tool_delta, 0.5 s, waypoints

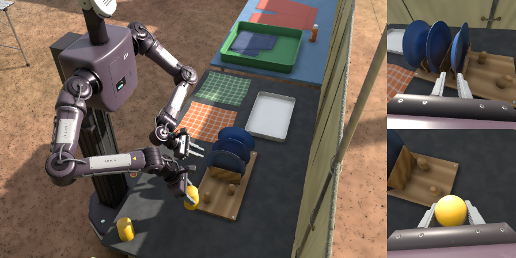R -32 1131 806, 48 87 -1, 0 -1 -100, 57. L 4 1121 1019, 81 58 6, -8 20 -98, 24. Base. Camera 1267, -2 69 72, 100 2 0

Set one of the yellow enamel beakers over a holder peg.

R561447523503499495490 L436467514475490505500 B500500500
